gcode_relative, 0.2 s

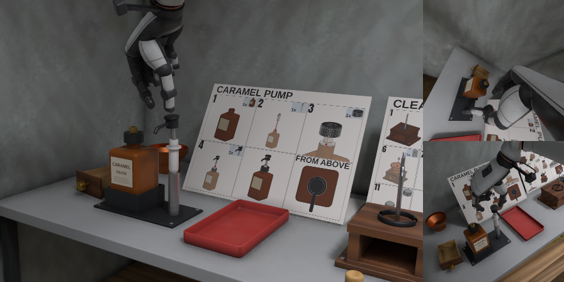R 563 -62 257, 17 -17 -97, 53 85 -5, 34, tips 21 29 176, 21 105 178, 9 62 105, -14 57 94, -30 55 84. Camera -331 -547 400, 90 37 -22, 38 -92 2

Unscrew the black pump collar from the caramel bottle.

G91 G1 X3.3 Y7.1 Z-0.2 A0.0 B6.7 C-9.6 S33.3
